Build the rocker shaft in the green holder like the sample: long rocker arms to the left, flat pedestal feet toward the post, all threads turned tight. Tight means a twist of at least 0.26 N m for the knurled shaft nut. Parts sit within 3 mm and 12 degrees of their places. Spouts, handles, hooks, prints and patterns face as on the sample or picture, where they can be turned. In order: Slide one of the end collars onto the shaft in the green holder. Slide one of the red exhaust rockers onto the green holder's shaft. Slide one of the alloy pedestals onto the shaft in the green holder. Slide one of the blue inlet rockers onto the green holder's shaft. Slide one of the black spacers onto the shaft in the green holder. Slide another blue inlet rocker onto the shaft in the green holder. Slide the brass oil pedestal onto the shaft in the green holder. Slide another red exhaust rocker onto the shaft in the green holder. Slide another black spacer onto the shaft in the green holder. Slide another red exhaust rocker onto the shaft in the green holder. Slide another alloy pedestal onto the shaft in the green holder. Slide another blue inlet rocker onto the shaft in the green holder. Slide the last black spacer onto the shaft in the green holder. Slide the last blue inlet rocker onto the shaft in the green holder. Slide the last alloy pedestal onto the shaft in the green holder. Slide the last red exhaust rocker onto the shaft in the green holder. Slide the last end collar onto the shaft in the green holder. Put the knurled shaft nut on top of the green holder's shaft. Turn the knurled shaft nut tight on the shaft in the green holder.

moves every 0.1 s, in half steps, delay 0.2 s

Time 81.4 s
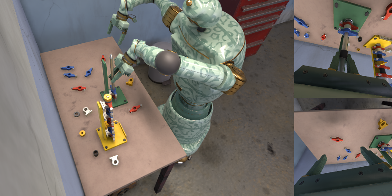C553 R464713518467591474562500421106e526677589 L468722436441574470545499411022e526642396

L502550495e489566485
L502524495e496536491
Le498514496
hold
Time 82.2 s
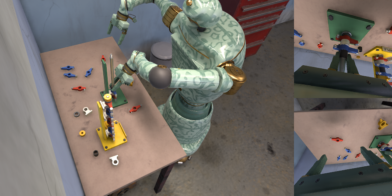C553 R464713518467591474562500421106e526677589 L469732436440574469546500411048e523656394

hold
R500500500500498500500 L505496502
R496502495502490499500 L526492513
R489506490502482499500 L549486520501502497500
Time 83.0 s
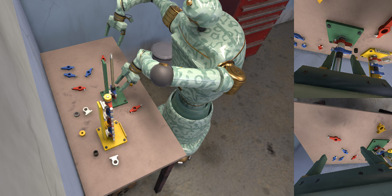C553 R460716514475592468579500438106e521674587 L481728434443578474541500409048e525651390

R479516479502464499500 L541484398502506490500
R479516479502462499500 L542484395503504492500
R478514481504462500500 L544486394503504492500
R478516481504462500500 L546484393501504493500
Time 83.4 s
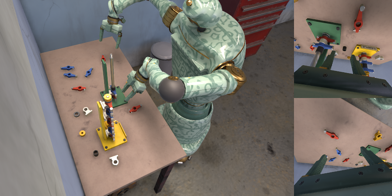C553 R455720510486593465593500463106e512670584 L490725413447582479537500407048e535647366

R479516479503464501500 L547484395501504493500
R479516479503464501500 L548484397502502490500
R479516479504462500500 L548484397500502491500
R480516481504462500500e455474468 L548484399501504493500
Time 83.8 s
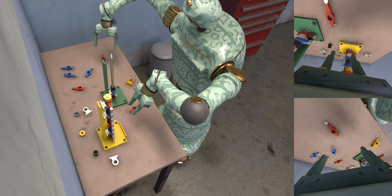C553 R451724506496593465599500490106e503665579 L500722391451585482534500406048e554646345

R480516481503462501500 L550486398501504493500
R479514479503464501500 L555486398501504493500
R480516481503464501500 L556486402501504493500
R479516479503462501500 L560486405503504492500
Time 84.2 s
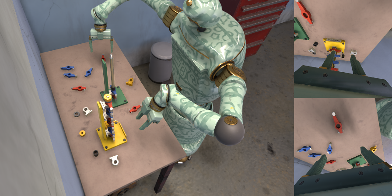C553 R446728501507594468598499518106e493661571 L512719370454588485530500405048e582649331

R479516479503462503500 L566484408501504493500
R480516481503462503500 L573484414499504494500
R480516481503464503500 L583486422499504494500
R478516481503464503500 L589486431500502496500
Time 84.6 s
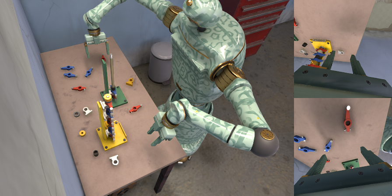C553 R442731497514595472591499543106e485660561 L524716353457590488527500404048e611658328

R480516481503462503500e469498451 L596486441500502496500
R479516479502462504500 L597488452e604578549
R477516480502464504500 L584490466499502498500e582568549
R478518481503464503500 L563494478e556550540
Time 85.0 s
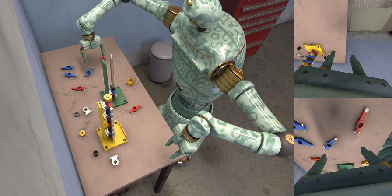C553 R437735493519596479575500566106e478660551 L544713341459590489525500403048e637673336

R478518481502462504500 L536496488
R479516479502462504500
R480518481502464504500
R480516481502466504500
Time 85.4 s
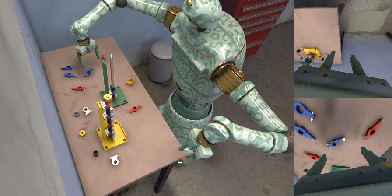C553 R432739488523596487550499586106e473663540 L552712338459591489524500403048e645680342

R484514485502472504500
R488510488500478504500 L502498499
hold
R497500499501496502500
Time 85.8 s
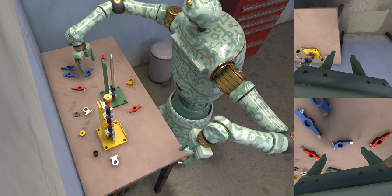C553 R429742485524597492532500595106e471666532 L552712338459591489524499403048e644679342

hold
hold
hold
R504524505500502500500
R507550506498504501500e501518502
